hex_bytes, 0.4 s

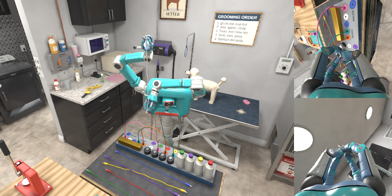R -4 197 1147, -5 -73 -68, 66 48 -57, 3, tips 0 -2 122, 15 0 122, 0 14 123, -8 0 123. L 1 739 1139, -38 80 -47, -18 43 88, 5, tips 0 3 122, 13 0 121, 0 -15 122, -6 0 123. Base. Camera 1923, 0 48 88, 100 1 0

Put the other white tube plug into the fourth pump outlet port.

9F686E68D6BEA9E930FFF8008008008008008008008008008008008007A47CA8827E47D8808FFF8008008008008008008008008008008008007F28027F8
